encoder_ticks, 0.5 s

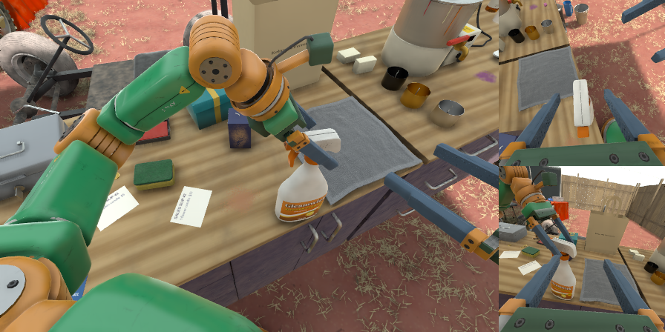R joints -19 73 24 140 -84 31 -16, 376 -111 301, 63 74 -25, 77 -64 5, 80. L joints 68 35 -46 112 -105 85 11, 418 20 253, 36 -55 -75, -83 -56 1, 80. Torso joints 849. Camera 121 25 568, 54 21 -81, 36 -93 0
1837,2877,2326,3640,1094,2399,1867,80,2822,2442,1529,3327,857,3011,2168,80,849

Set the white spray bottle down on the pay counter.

1837,2876,2327,3641,1093,2400,1869,80,2862,2475,1568,3350,924,3060,2182,80,849
